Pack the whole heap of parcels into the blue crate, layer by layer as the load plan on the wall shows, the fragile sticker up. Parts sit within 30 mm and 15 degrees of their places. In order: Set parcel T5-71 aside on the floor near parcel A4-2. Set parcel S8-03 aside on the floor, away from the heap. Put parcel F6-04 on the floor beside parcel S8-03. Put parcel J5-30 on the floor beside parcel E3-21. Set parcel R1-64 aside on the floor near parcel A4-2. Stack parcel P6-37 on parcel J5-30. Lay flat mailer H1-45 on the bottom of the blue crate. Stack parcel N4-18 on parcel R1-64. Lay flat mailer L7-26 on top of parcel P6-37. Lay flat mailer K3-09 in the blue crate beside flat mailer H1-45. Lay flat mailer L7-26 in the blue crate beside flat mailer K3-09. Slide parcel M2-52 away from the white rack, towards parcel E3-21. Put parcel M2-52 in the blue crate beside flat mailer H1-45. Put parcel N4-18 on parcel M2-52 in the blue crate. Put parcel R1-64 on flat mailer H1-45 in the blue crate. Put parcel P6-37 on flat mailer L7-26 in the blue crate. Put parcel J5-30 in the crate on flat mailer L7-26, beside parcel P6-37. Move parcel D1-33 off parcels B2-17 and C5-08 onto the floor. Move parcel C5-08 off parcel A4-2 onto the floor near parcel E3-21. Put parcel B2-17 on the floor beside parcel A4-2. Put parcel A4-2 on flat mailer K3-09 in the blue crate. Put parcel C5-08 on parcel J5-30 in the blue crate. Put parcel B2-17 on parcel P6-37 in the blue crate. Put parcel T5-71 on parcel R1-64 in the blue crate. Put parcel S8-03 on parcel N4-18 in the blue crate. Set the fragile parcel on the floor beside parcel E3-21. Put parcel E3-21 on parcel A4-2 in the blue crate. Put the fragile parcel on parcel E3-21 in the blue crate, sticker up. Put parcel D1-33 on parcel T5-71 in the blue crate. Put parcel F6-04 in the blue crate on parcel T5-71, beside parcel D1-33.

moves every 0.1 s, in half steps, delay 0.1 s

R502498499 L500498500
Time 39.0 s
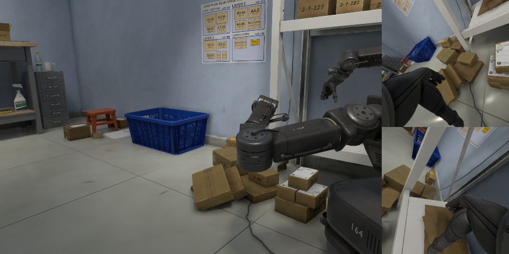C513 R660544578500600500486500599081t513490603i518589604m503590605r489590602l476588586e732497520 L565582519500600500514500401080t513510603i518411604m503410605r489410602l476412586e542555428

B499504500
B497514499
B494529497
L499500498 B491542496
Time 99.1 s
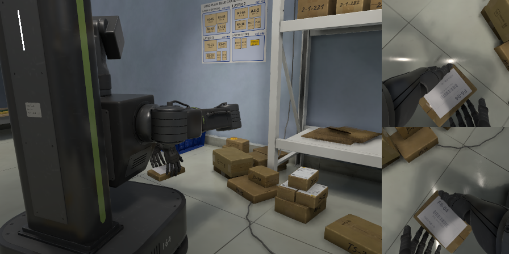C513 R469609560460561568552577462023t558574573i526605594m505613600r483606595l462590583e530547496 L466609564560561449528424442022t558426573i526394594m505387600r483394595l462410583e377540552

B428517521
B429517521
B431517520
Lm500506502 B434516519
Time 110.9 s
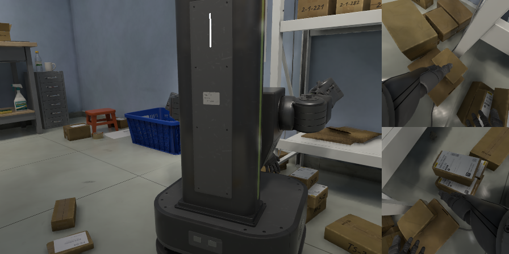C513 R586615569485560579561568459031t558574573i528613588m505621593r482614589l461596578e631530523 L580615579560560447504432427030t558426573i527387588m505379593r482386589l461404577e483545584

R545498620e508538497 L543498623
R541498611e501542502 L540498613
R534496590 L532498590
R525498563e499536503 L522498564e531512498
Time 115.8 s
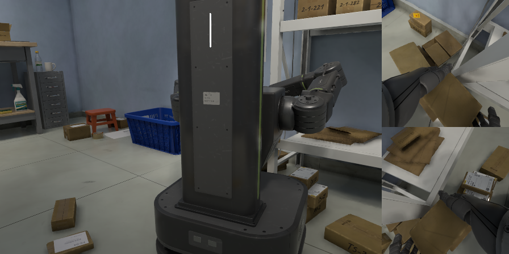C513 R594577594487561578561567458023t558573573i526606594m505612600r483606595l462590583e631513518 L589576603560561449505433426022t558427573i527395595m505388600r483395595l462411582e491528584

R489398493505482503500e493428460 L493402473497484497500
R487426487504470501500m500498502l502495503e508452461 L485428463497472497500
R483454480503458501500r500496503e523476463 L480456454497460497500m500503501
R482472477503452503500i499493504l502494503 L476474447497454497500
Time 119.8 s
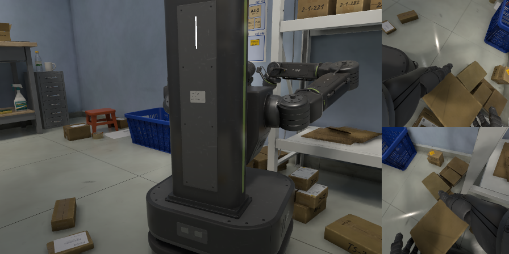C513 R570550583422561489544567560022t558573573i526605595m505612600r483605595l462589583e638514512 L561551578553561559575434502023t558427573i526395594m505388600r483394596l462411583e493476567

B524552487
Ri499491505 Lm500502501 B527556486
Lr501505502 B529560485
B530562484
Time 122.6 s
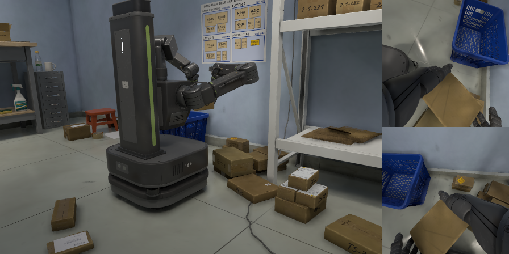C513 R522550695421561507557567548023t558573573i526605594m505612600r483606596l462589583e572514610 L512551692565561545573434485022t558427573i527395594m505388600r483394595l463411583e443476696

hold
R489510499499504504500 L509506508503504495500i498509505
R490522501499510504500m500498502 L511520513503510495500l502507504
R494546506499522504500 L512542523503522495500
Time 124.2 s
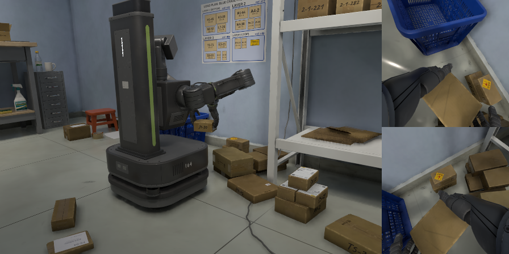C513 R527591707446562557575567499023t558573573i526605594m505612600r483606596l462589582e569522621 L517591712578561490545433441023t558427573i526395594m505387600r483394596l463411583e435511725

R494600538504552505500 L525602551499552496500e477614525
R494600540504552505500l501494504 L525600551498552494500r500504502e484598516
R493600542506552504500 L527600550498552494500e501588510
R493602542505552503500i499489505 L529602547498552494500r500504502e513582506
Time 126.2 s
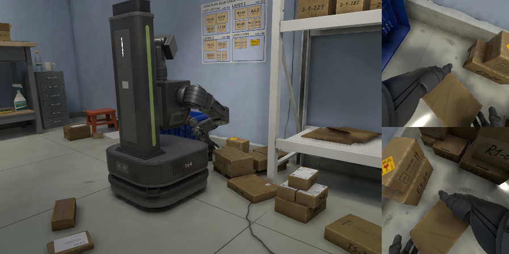C513 R530646724504561579551567446022t558573573i526604595m505612600r483605596l462589583e541572641 L527645735548561437489433426022t558427573i527396595m505388600r483395596l463411583e443561726

Ri499492505
Ri500496503m500503498r500501499l501498501 Li499504503m500497498r500499499l500501500
R497498505i500497502m500504497r500502499l500499500 Lr500498499
R499498503i500498501m501505496r500503498l500499500e500510494 L503500491i500503502m500496497r500497498l500500499
R499498498i501500500m500505496r499505497l499502499e504514488 L501498496i500501501m500495496r499495497l499499499
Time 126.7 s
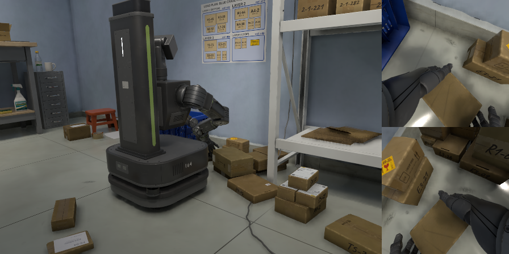C513 R530646725504561579551567446024t558573573i527606594m505614599r483607595l462590582e541572641 L527646734548561437488433427024t558427573i526394594m505386599r483393594l462409582e444561725

R501496496503500501500i500499501m500502499r499503498l500501500e506518485 L500498500m500497498r500497498l500499500
R502496493i501503498m500504497r499505496l499504497e508516485 Li501498499m500495496r499495496l499496497
R503496491i500504497l499504497e508514487 L499496503i501497498l499496497
R504490492i500505496e509508489 L499490503i501496497
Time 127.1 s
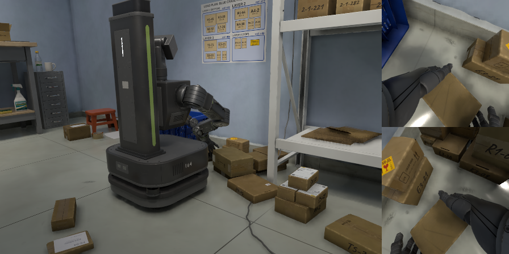C513 R530646724503560580551568447027t558573573i527608593m505619596r482612592l462593581e542574640 L527646734548560436488432427027t558427573i526392593m505381595r482388592l461407580e443561725

R503478495i500504497 L499478503i501496497
R502456499 L499454503i500497497
R500434500e528462503 L500434500
R500416500e534438512 L500416500
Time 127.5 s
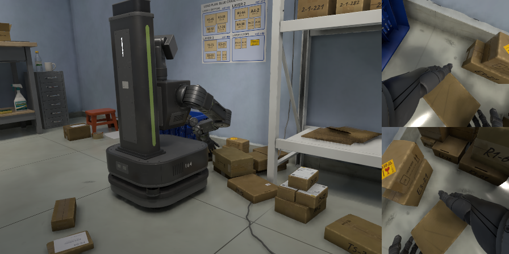C513 R531643723503560580551568447031t558573573i527613589m505621594r482614590l461596578e543575638 L527643734548560436488432428031t558427573i528387589m505379593r482386589l461404578e443560726

R500408500e536426513 L499408498
R500402500e533414516 L500400500
R500394500e530412513 L499392498
R500382500e529392511 L499380498
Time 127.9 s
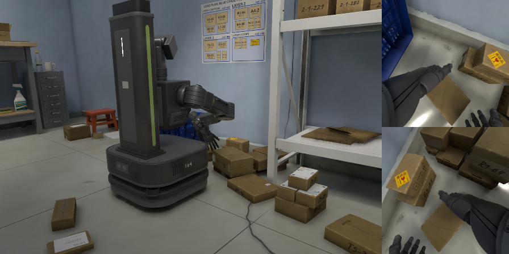C513 R531630723503560580551568447031t558573573i527613589m505621594r482614589l461596578e549565640 L527630735548560436488432427031t558427573i527387588m505379593r482386589l461404578e439551729

R500370500e522372514 L499370498
R499360498e513354515 L499358498
R499352498e506352506 L498352501e479452505
R495358497498496501500e501364497 L490358501498496501500e466434501
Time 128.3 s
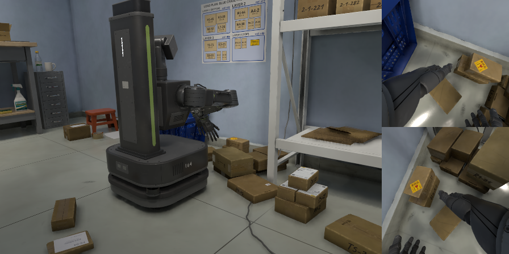C513 R531611724503560580551568447031t558573573i527613589m505621594r482614589l461596578e553547642 L527611735549560436488432427031t558427573i527387588m505379593r482386589l461404578e434540730

R489372497499490503500e501392491 L479372505499490503500
R474402498497478505500 L455402511499480504500
R462432500496468508500 L431434515499468509500
R452458501492458509500 L408458520497458511500
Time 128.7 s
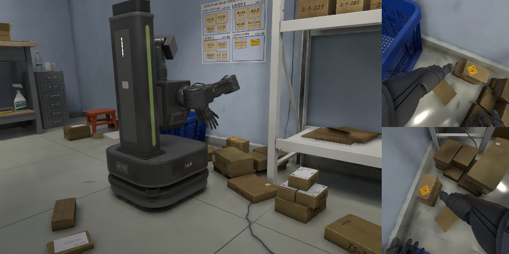C513 R529591723499560580552568449031t558573573i527613589m505621594r482614589l461596578e553528641 L525591735551560438492432427031t558427573i527387588m505379593r482386589l461404578e428530730

R449470505492452509500 L396472522496454512500
R448478507491450510500 L387480523496450512500
R448482509491448510500 L385482522494450513500
R449482513491448510500 L382484521494450513500
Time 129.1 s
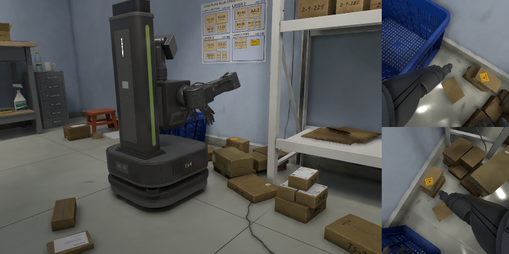C513 R521586724479563575560569459031t558573573i527613589m505621594r482614589l461596578e554526640 L510586739560562450513431429031t558427573i527387588m505379593r482386589l461404578e414526729

R449482517490448508500 L381484517494450513500
R451482523490448508500 L379486515491450511500
R450484527489450506500 L377486512491448511500
R451484531489450506500 L379486509491450510500
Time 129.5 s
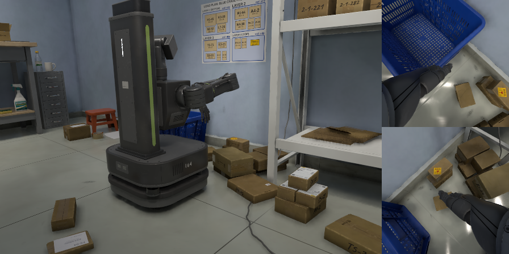C513 R512583726457566562566570473031t558573573i527613589m505621594r482614589l461596578e552527642 L492583743568565465535430438031t558427573i527387588m505379593r482386589l461404578e398527724

R454484532489452504500e458528533 L386486505491452510500
R461486528491460503500e461522528 L406488502492462509500
R469490521492470503500 L430492500494472506500
R481494513 L458496499
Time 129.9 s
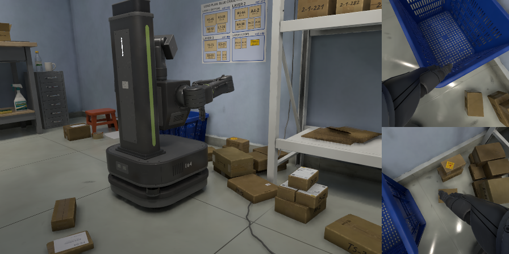C513 R505581730442568544570570485031t558573573i527613589m505621594r482614589l461596578e547530647 L475581745572567480553429453031t558427573i527387588m505379593r482386589l461404578e384532718

hold
L492498501499496503500
hold
hold
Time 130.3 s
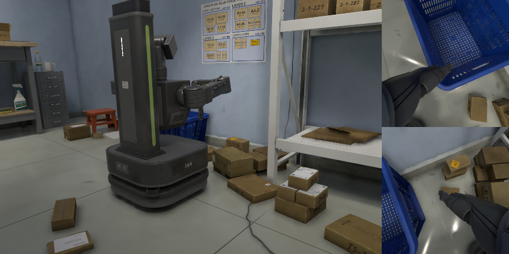C513 R502581732438568539571570489031t558573573i527613589m505621594r482614589l461596578e544531649 L470581745572568484557430458031t558427573i527387588m505379593r482386589l461404578e381534715

L499498498500500500500
hold
B499499494
B497497484
B494495472
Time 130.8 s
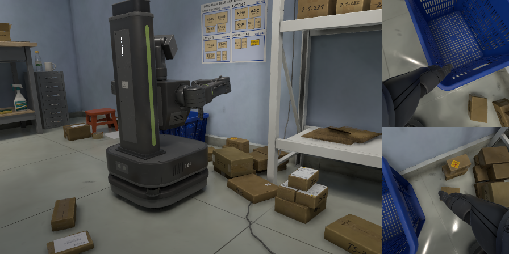C513 R503581731438568539571570489031t558573573i527613589m505621594r482614589l461596578e544531648 L470581745572568484557430458031t558427573i527387588m505379593r482386589l461404578e382534715

B492493461
B490492451
B488490442
B486489434
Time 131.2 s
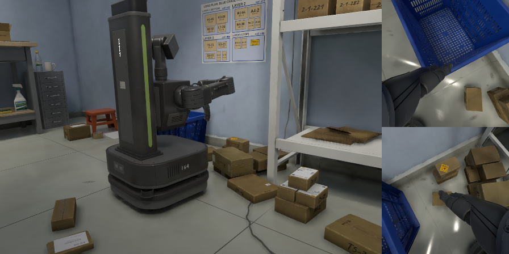C513 R516581722443568545569570482031t558573573i527613589m505621594r482614589l461596578e548531634 L485581738570568476552430452031t558427573i527387588m505379593r482386589l461404578e393534718

B485488427
B484488422
B483487419
B483487418
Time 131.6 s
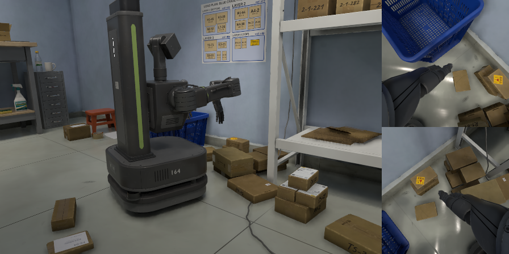C513 R537581699453568556564570468031t558573573i527613589m505621594r482614589l461596578e551531607 L510581722563568463541430442031t558427573i527387588m505379593r482386589l461404578e417534721

B483487419
B484487422
B485487426
B486489431
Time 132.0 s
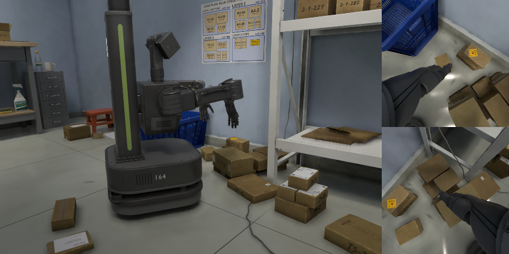C513 R556581668468568566554570454031t558573573i527613589m505621594r482614589l461596578e547531575 L535581696553568449527430434031t558427573i527387588m505379593r482386589l461404578e444534717

B487490438
B489491447
B491492457
B494495467
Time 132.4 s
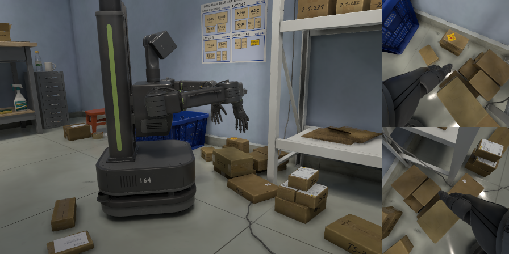C513 R565581641480568570545570445031t558573573i527613589m505621594r482614589l461596578e540531552 L549581673542568440514430430031t558427573i527387588m505379593r482386589l461404578e464534710

B496497479
B498498490
hold
hold
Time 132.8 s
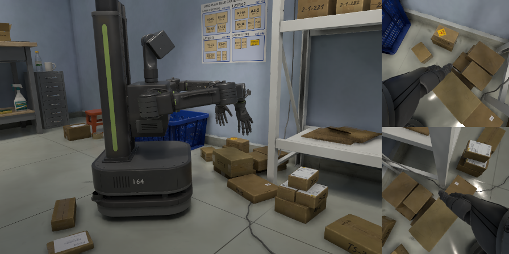C513 R567581631485568572541570442031t558573573i527613589m505621594r482614589l461596578e536531543 L554581664538568437510430430031t558427573i527387588m505379593r482386589l461404578e471534707

hold
R498524501 L496524501
R497550503500498500500 L494550502500498500500
R497574503 L494572502
